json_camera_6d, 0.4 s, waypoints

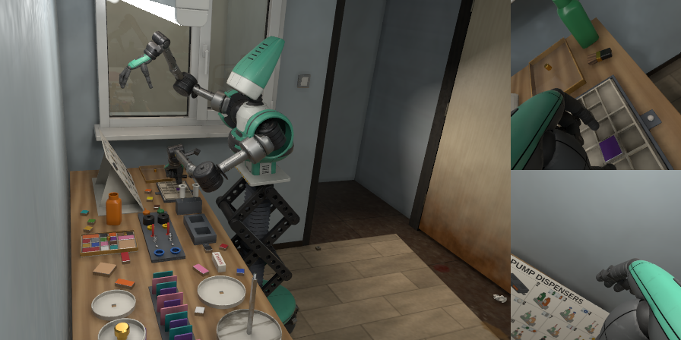R -511 -364 1948, -8 93 36, -94 4 -33, 96, tips 15 -12 123, 21 106 124, 4 106 125, -13 107 122, -28 104 102. L -369 64 2177, 5 94 34, 37 30 -88, 30, tips 16 -15 124, 15 -76 126, 6 -43 68, -10 -41 59, -22 -41 53. Base. Camera 933, 9 -93 -36
{"right": {"position": [-0.511, -0.364, 1.948], "rotation": [0.324, 0.370, -0.870, -0.942, 0.044, -0.332], "gripper": 0.096, "thumb": [0.015, -0.012, 0.123], "index": [0.021, 0.106, 0.124], "middle": [0.004, 0.106, 0.125], "ring": [-0.013, 0.107, 0.122], "little": [-0.028, 0.104, 0.102]}, "left": {"position": [-0.369, 0.064, 2.177], "rotation": [0.929, -0.172, 0.327, 0.366, 0.301, -0.881], "gripper": 0.030, "thumb": [0.016, -0.015, 0.124], "index": [0.015, -0.076, 0.126], "middle": [0.006, -0.043, 0.068], "ring": [-0.010, -0.041, 0.059], "little": [-0.022, -0.041, 0.053]}, "base": [0.000, 0.000, 0.000]}

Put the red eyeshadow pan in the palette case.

{"right": {"position": [-0.511, -0.364, 1.947], "rotation": [0.324, 0.370, -0.870, -0.942, 0.044, -0.333], "gripper": 0.096, "thumb": [0.015, -0.012, 0.123], "index": [0.021, 0.106, 0.124], "middle": [0.004, 0.106, 0.125], "ring": [-0.013, 0.107, 0.122], "little": [-0.028, 0.104, 0.102]}, "left": {"position": [-0.312, 0.007, 2.033], "rotation": [0.867, -0.219, 0.449, 0.497, 0.297, -0.815], "gripper": 0.033, "thumb": [0.016, -0.014, 0.124], "index": [0.015, -0.079, 0.126], "middle": [0.006, -0.044, 0.074], "ring": [-0.010, -0.041, 0.066], "little": [-0.021, -0.039, 0.059]}, "base": [0.000, 0.000, 0.000]}
